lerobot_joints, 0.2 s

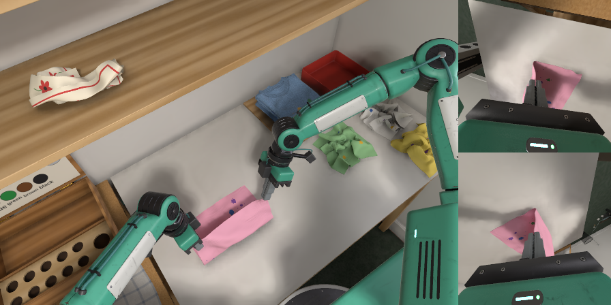R joints 118 27 -119 111 133 -48 -16, 474 1 103, -18 43 -89, -95 16 27, 1. L joints 124 56 -124 118 121 -75 -35, 457 242 103, -21 -20 -96, 97 5 -22, 2. Torso joints 473. Base. Camera 134 279 938, 52 -26 -81, -53 -84 -7
{"right_j1.pos": 118.4, "right_j2.pos": 26.9, "right_j3.pos": -119.1, "right_j4.pos": 111.2, "right_j5.pos": 132.5, "right_j6.pos": -48.1, "right_j7.pos": -15.8, "right_grip.pos": 1, "left_j1.pos": 124.0, "left_j2.pos": 55.6, "left_j3.pos": -124.1, "left_j4.pos": 118.3, "left_j5.pos": 121.1, "left_j6.pos": -74.7, "left_j7.pos": -34.6, "left_grip.pos": 2, "t1.pos": 473.2, "forward.pos": 0.0, "left.pos": 0.0, "turn_left.pos": 0.0}

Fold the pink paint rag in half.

{"right_j1.pos": 115.3, "right_j2.pos": 24.6, "right_j3.pos": -119.2, "right_j4.pos": 104.2, "right_j5.pos": 137.3, "right_j6.pos": -52.8, "right_j7.pos": -16.0, "right_grip.pos": 0, "left_j1.pos": 120.5, "left_j2.pos": 52.3, "left_j3.pos": -124.2, "left_j4.pos": 112.0, "left_j5.pos": 124.3, "left_j6.pos": -76.8, "left_j7.pos": -38.2, "left_grip.pos": 0, "t1.pos": 474.0, "forward.pos": 0.0, "left.pos": -0.1, "turn_left.pos": 0.0}
